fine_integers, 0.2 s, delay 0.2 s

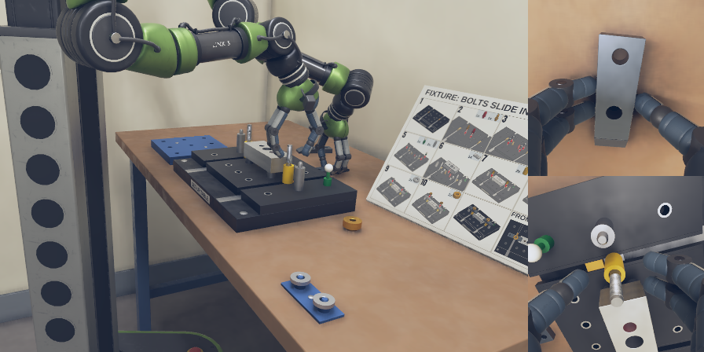R 373 -29 132, -4 -3 -100, -96 -28 4, 45, tips 0 -32 145, 12 31 147, -12 31 147. L 511 215 17, 0 0 -100, -49 87 0, 31, tips 0 24 145, 12 -24 147, -12 -24 147. Base. Camera 250 -1009 413, 6 94 -33, 100 -5 5
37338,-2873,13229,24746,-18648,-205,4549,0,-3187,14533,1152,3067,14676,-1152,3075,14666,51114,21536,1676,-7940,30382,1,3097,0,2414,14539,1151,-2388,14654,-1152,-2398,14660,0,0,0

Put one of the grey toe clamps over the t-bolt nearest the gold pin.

37660,-13784,12396,21500,-22403,-91,4576,0,-3202,14528,1152,3103,14669,-1151,3111,14659,51119,21488,2949,-7807,30419,13,1313,0,1217,14187,1151,-1403,14402,-1151,-1411,14398,-11,-4,-3
